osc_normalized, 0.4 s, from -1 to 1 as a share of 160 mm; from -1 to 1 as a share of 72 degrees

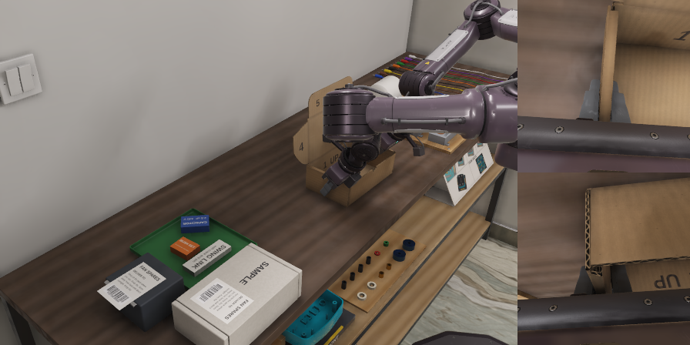R 502 -116 32, 53 -3 -84, 8 100 2, 14. L 517 106 24, 50 -4 -87, -8 -100 0, 9. Base. Camera -76 1151 823, 53 -66 -53, -79 -62 -1

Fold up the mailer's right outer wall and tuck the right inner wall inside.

[-0.002, -0.001, -0.079, 0.003, -0.002, 0.001, 0.88, -0.002, 0.000, 0.001, 0.000, 0.000, 0.000, 0.86, 0.000, 0.000, -0.001]
